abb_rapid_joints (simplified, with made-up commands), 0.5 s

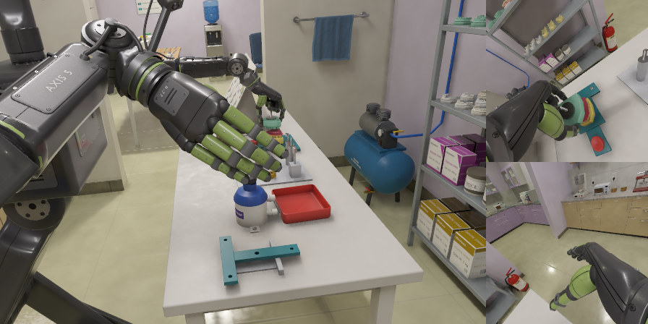R joints 92 79 -60 142 54 -106 141, 418 -343 328, 73 18 -66, 24 -97 0, 96, tips 15 -12 123, 21 106 124, 4 106 125, -13 107 122, -28 104 102. L joints 75 64 -74 78 74 -55 16, 587 437 102, 0 -1 -100, -100 -1 0, 36, tips 15 -11 124, 16 -79 125, 6 -45 63, -10 -43 56, -22 -42 51. Torso joints 435. Base. Camera 355 -784 497, 9 91 -41, 99 -13 -6
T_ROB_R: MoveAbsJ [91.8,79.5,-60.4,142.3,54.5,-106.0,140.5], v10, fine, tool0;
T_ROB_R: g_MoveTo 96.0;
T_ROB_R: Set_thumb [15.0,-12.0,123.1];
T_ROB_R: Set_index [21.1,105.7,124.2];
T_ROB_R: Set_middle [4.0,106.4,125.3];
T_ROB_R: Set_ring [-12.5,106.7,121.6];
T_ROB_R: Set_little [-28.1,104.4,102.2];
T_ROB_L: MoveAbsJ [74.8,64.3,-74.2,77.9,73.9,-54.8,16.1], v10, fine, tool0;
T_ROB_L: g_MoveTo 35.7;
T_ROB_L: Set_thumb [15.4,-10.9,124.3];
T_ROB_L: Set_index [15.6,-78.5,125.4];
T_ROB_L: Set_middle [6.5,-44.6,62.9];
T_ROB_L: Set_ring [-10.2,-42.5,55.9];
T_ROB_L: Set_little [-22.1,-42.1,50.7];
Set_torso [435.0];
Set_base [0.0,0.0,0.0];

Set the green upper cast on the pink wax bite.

T_ROB_R: MoveAbsJ [91.8,79.5,-60.5,142.2,54.4,-105.9,140.5], v10, fine, tool0;
T_ROB_R: Set_thumb [14.9,-12.0,123.1];
T_ROB_R: Set_index [21.1,105.6,124.2];
T_ROB_R: Set_ring [-12.6,106.7,121.6];
T_ROB_L: MoveAbsJ [74.7,63.3,-74.4,77.8,72.2,-54.5,17.9], v20, fine, tool0;
T_ROB_L: g_MoveTo 20.5;
T_ROB_L: Set_thumb [17.2,-38.2,119.4];
T_ROB_L: Set_index [18.2,-51.4,119.3];
T_ROB_L: Set_middle [6.5,-44.6,62.8];
T_ROB_L: Set_ring [-10.6,-42.0,56.6];
T_ROB_L: Set_little [-21.7,-42.1,50.5];
Set_base [0.0,-0.1,0.0];
